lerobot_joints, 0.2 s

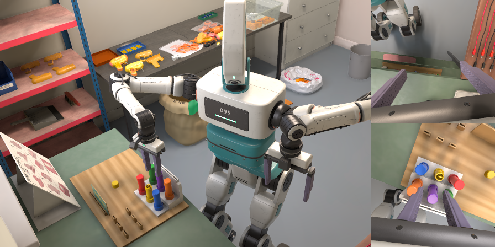R joints 107 49 -98 117 -79 89 68, 395 -194 180, 1 0 -100, -1 -100 0, 47. L joints 9 119 14 128 -53 89 -141, 289 333 285, 0 0 -100, 0 100 0, 128. Torso joints 315. Base. Camera 1161 690 1259, -60 -53 -60, -61 79 -9
{"right_j1.pos": 106.6, "right_j2.pos": 49.3, "right_j3.pos": -98.0, "right_j4.pos": 117.4, "right_j5.pos": -78.6, "right_j6.pos": 89.0, "right_j7.pos": 68.0, "right_grip.pos": 37, "left_j1.pos": 8.8, "left_j2.pos": 119.4, "left_j3.pos": 13.8, "left_j4.pos": 127.9, "left_j5.pos": -53.1, "left_j6.pos": 88.9, "left_j7.pos": -141.1, "left_grip.pos": 100, "t1.pos": 315.0, "forward.pos": 0.0, "left.pos": 0.0, "turn_left.pos": 0.0}

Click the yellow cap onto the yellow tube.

{"right_j1.pos": 107.1, "right_j2.pos": 56.9, "right_j3.pos": -100.4, "right_j4.pos": 115.4, "right_j5.pos": -80.2, "right_j6.pos": 89.7, "right_j7.pos": 54.3, "right_grip.pos": 37, "left_j1.pos": 8.8, "left_j2.pos": 119.4, "left_j3.pos": 13.7, "left_j4.pos": 128.0, "left_j5.pos": -53.1, "left_j6.pos": 88.8, "left_j7.pos": -141.0, "left_grip.pos": 100, "t1.pos": 315.4, "forward.pos": -0.1, "left.pos": 0.0, "turn_left.pos": 0.0}
